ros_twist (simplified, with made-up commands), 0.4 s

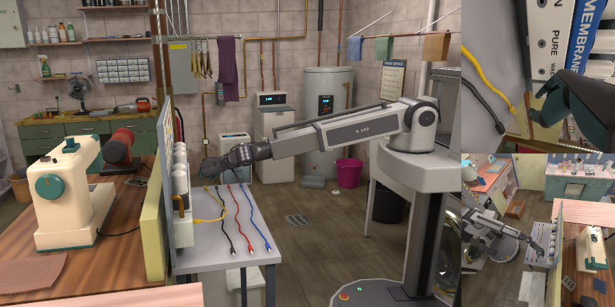R 831 -128 75, 28 -72 -64, 96 26 13, 10, tips 15 27 122, 15 68 123, 6 36 87, -9 31 78, -19 32 70. Base. Camera 727 1209 591, 0 -96 -30, -100 1 -4

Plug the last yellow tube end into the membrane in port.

twist: {linear: {x: 0.011, y: -0.077, z: -0.082}, angular: {x: -0.24, y: 0.14, z: 0.22}}
gripper: {position: 0.010}
thumb: {thumb_x: 0.000, thumb_y: 0.000, thumb_z: 0.000}
index: {index_x: 0.000, index_y: 0.000, index_z: 0.000}
middle: {middle_x: 0.000, middle_y: 0.000, middle_z: 0.000}
ring: {ring_x: 0.000, ring_y: 0.000, ring_z: 0.000}
little: {little_x: 0.000, little_y: 0.000, little_z: 0.000}
cmd_vel: {linear: {x: 0.000, y: 0.000}, angular: {z: 0.000}}
